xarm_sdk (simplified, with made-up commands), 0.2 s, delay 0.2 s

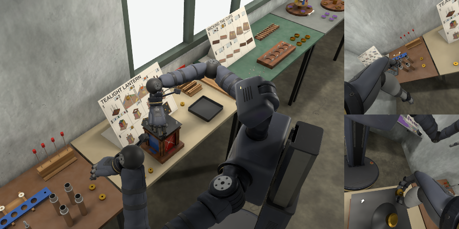R 463 -45 188, 0 1 -100, -56 83 1, 16, tips 15 30 124, 24 61 126, 6 62 125, -10 43 56, -22 42 51. L 443 344 347, 0 0 -100, -100 0 0, 96, tips 15 12 123, 21 -106 124, 4 -106 125, -13 -107 122, -28 -104 102. Base. Camera -26 826 1287, 32 -64 -70, -90 -45 0
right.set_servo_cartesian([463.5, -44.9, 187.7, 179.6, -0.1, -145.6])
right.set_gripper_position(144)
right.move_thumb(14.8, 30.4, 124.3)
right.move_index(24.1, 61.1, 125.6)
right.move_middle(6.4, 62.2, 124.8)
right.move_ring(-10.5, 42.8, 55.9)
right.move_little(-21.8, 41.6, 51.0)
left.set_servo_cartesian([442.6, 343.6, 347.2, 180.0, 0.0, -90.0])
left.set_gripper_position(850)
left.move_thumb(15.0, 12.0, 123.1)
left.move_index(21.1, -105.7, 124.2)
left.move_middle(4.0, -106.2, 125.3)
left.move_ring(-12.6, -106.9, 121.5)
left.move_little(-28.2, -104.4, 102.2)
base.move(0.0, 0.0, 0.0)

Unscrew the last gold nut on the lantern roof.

right.set_servo_cartesian([463.8, -45.3, 187.7, 179.8, -0.1, -151.2])
right.set_gripper_position(154)
right.move_thumb(14.8, 28.8, 124.3)
right.move_index(24.2, 62.7, 125.5)
right.move_middle(6.3, 63.3, 124.7)
right.move_ring(-10.7, 43.1, 55.6)
right.move_little(-21.4, 41.6, 51.0)
left.set_servo_cartesian([442.6, 343.4, 347.2, 179.9, 0.0, -90.0])
base.move(0.1, 0.2, 0.0)
